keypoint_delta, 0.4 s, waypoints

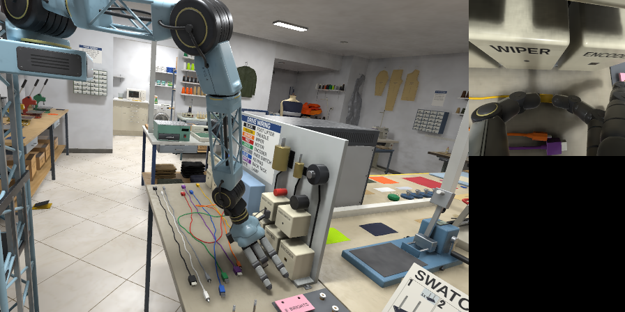R 148 546 789, 47 88 8, 36 -10 -93, 19, tips 0 -23 157, 30 121 160, 0 19 159, -30 120 161. Base. Camera 565, 3 24 97, 99 -11 0

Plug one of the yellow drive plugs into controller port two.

R497483509511498472501498500t500503499i500489508m500498499r500487509 B500500500
